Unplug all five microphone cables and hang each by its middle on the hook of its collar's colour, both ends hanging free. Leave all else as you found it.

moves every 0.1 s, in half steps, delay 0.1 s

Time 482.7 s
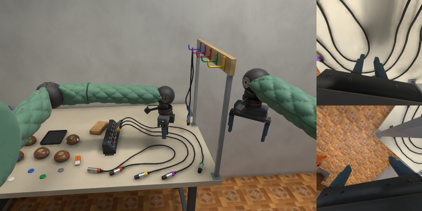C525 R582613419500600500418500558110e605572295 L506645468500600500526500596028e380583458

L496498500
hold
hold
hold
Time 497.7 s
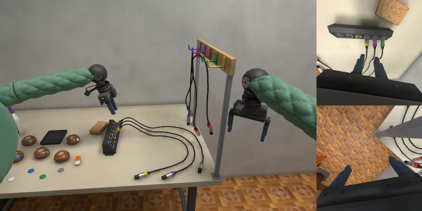C525 R582613419500600500418500558110e605573295 L442621491524596512507486599028e312586440

L500568496484484511500e533512519
L505552496488488509500e536506518
Re497506510 L504524498493494505500
Le516508509
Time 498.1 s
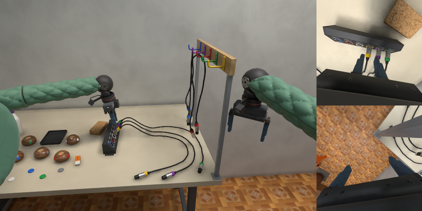C525 R582613419500600500418500558110e605573295 L441637491515599502495499600028e316588442

L500492496
hold
L501496498
hold
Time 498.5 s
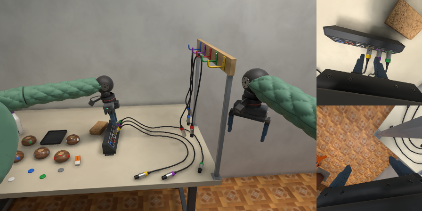C525 R582613419500600500418500558110e605572295 L441638490514599500495500600028e316589443

L504496498
L504494498
hold
L501496498
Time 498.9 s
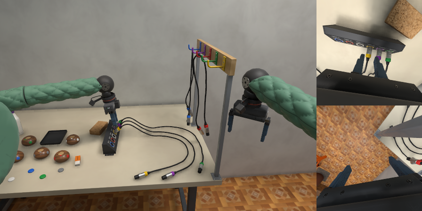C525 R582613419500600500418500558110e605572295 L442638491514599500495500600028e317589443

hold
hold
hold
hold
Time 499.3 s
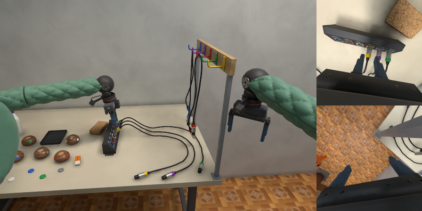C525 R582613419500600500418500558110e605572295 L442638491514599500495500600028e317589443

L502500497
L504518498
L506538497
L506542497
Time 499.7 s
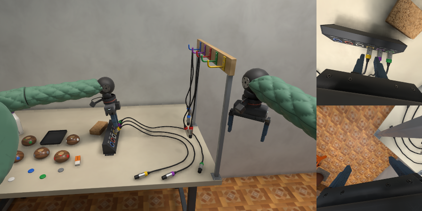C525 R582613419500600500418500558110e605572295 L442641491514599500495500600028e317589443

L506536497
L506532497
L504526498
L501514498
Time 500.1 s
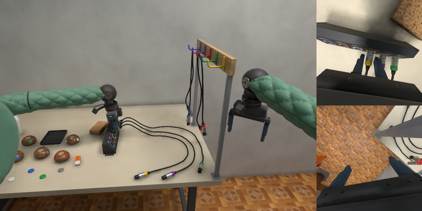C525 R582613419500600500418500558110e605572295 L444650490514599500495501600028e318592444

Re496508514 L501502498e512498507
hold
L501494498500498500472
L499496497
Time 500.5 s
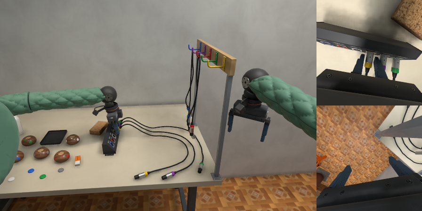C525 R582613419500600500418500558110e605572295 L444652491514599500495500600028e318592444

hold
hold
hold
hold
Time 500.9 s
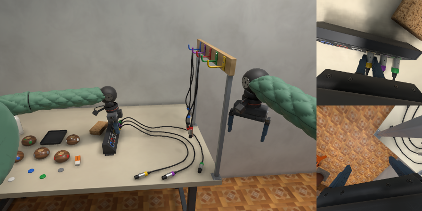C525 R582613419500600500418500558110e605572295 L444652490514599500494501600017e318592444

hold
hold
hold
L497496498
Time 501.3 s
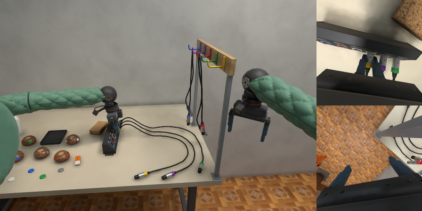C525 R582613419500600500418500558110e605572295 L444652490514599500494501600017e318592444

hold
L497498498502500501500
hold
hold
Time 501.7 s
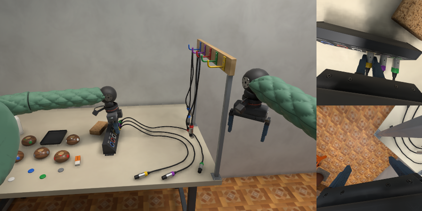C525 R582613419500600500418500558110e605572295 L444652490514599501494500600017e318592444

L510488499
L522478499
L533466499
L537462496
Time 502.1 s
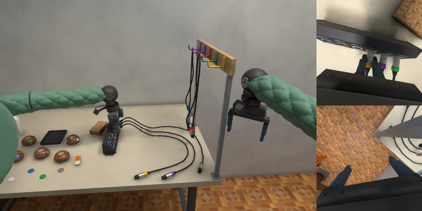C525 R581613419500600500418500558110e605572295 L446650491514599500493501600017e320592444

R503498495 L527470481501500503500
L517478463499496506500
L509484438498492511500
L503488416496490514500e523486509
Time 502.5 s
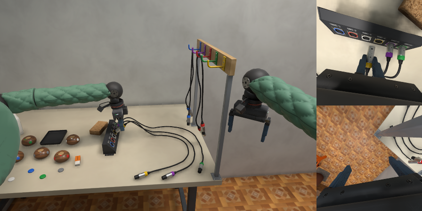C525 R582613419500600500418500558110e605572295 L451645485511599501491500600017e324590447

L501490403495490516500
L500488398495490516500
L496490396494488518500
L491494397494488518500
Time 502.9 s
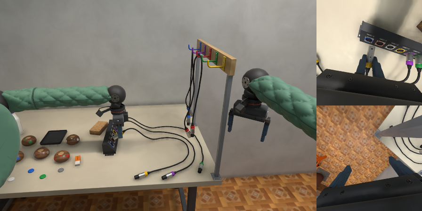C525 R582613419500600500418500558110e605573295 L451643465499600499484501599017e326587447

L480500400496488519500e521490508
L468506407496488519500
R500496496 L452514419494488518500
L441522431494488518500
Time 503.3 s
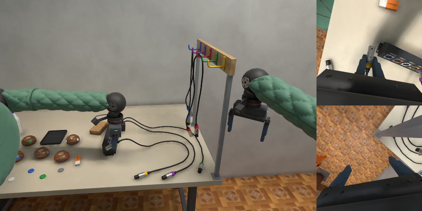C525 R582613419500600500418500558110e605572295 L446644444486599496474501597017e327585448

L438528443495488516500
L445532456496492511500
L452536467497494510500e482512492
L462536478498494508500
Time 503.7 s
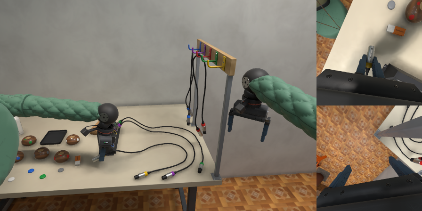C525 R582613419500600500418500558110e605573295 L433651433477597491467501594017e321589445

L472532484499496506500
L477528489500498504511
L485516494
hold
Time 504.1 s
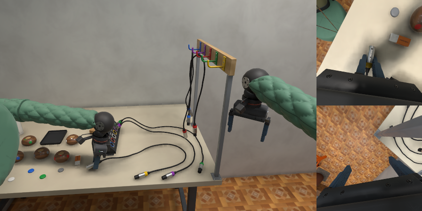C525 R582613419500600500418500558110e605573295 L427659431473596490464500593019e317591443

hold
hold
hold
hold
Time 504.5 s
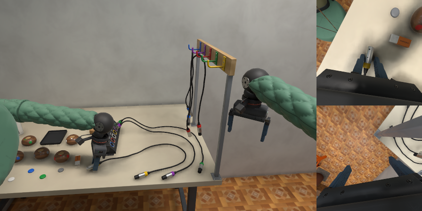C525 R582613419500600500418500558110e605573295 L427659430473596490465500594028e316591443

hold
hold
hold
hold
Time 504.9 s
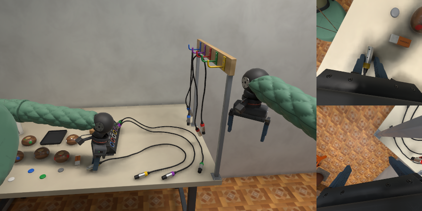C525 R582613419500600500418500558110e605573295 L427659430473596490465500594028e316591443

hold
hold
hold
hold
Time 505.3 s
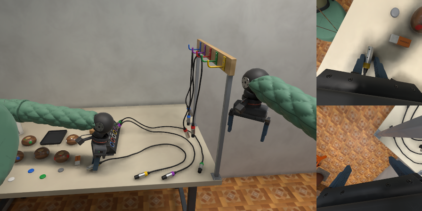C525 R582613419500600500418500558110e605573295 L427659430473596490465500594028e316591443

L510468499
L522440501
L541434510501502498500
L559442523500506496500e559472525
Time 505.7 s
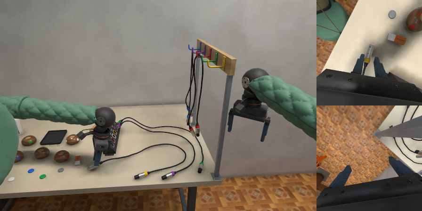C525 R582613419500600500418500558110e605573295 L430651431473596490465500594028e318589444

L578466537501510494500
L593486547503512490500
L600498551502514489500
L598498550502514489500e585500529
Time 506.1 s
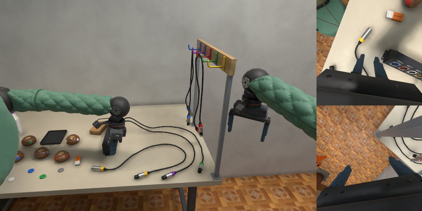C525 R582613419500600500418500558110e605573295 L446645439477597492471501596028e332585450

L600498551503516488500e587498525
L596498549504516489500
L600498551503516488500
L600498551503514488500
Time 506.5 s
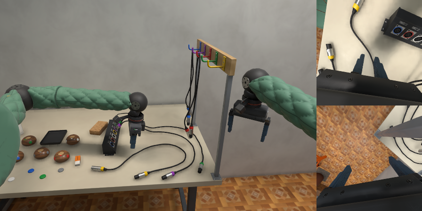C525 R582613419500600500418500558110e605573295 L470645452485599496484502599028e350585455

L597498552504514489500e587506514
L595498551504514489500e584502510
L600496551504514486500e590512509
L593498547503514488500e585514506
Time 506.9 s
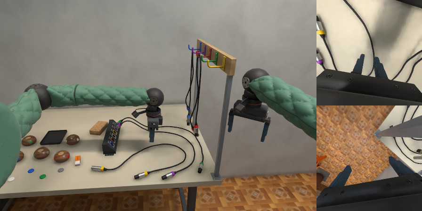C525 R582613419500600500418500558110e605573295 L489645462492600498494502600028e367585457

L581498543503512490500
L561498534502510492500
L532498516
L509498505502502497500
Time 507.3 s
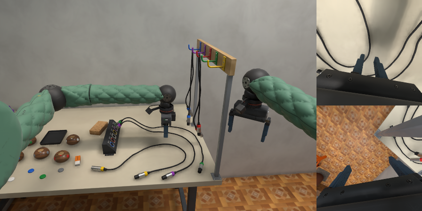C525 R582613419500600500418500558110e605572295 L508645472499600499503501600028e382586458

hold
hold
hold
hold
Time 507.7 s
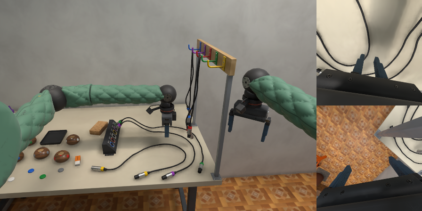C525 R582613418500600500418500558110e605572295 L509645472500600500504500600028e382587458

hold
L496498500
hold
hold
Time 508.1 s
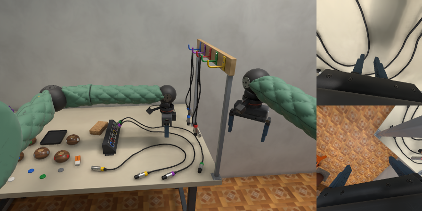C525 R582613419500600500418500558110e605572295 L508646472500600500504500600028e382587458

hold
hold
hold
hold
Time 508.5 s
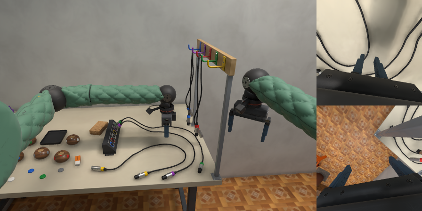C525 R582613419500600500418500558110e605572295 L508646472500600500504500600028e382587458

hold
L497500498
L495522497500496500500
L490544497500492500500
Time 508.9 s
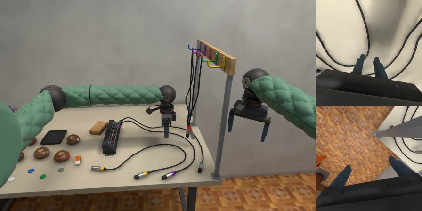C525 R582613419500600500418500558110e605572295 L508646472500600500503500600028e382587458

L490550497500494500500e506528501
L494542499e509524501
L497536498e512520500
L499532497500498500500e516524500
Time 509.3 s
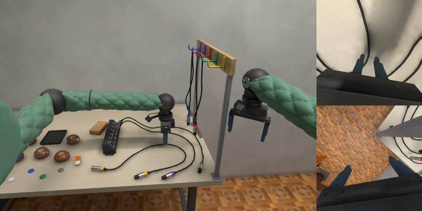C525 R582613419500600500418500558110e605572295 L507656472500600500500500600028e381591458

L501512498
hold
L497500498
L498498499500500500472
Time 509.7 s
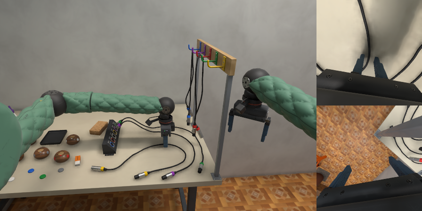C525 R582613419500600500418500558110e605573295 L507660472500600500499500600028e381593458

hold
hold
hold
hold
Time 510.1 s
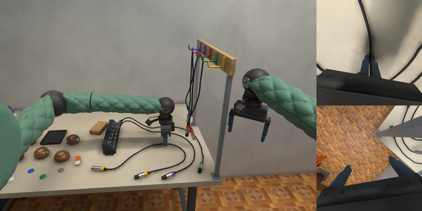C525 R582613419500600500418500558110e605573295 L507660472500600500499500600005e381593458

hold
hold
hold
hold
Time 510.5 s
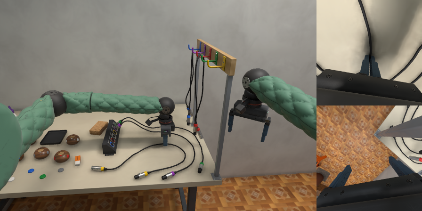C525 R582613419500600500418500558110e605573295 L507660472500600500499500600005e381593458

hold
L499496497
hold
hold
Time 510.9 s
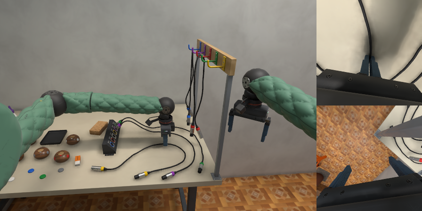C525 R582613419500600500418500558110e605573295 L507660472500600499499501600005e381593458

hold
L498494499
L498480499
L499462497501502498500
